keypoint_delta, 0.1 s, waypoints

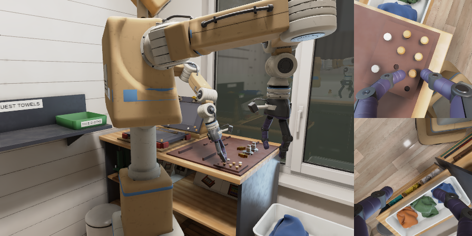R 282 219 651, 0 100 0, -17 0 99, 61, tips 0 -39 146, 0 38 147. L 219 392 1035, 36 93 -12, -31 0 -95, 22, tips 0 20 147, 0 -19 147. Base. Camera 1310, 0 19 98, 100 0 0

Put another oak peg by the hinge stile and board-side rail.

R500500500500500504501501495t500500500i500500500 L500507499498499497500499506t500500500i500499500 B500500500
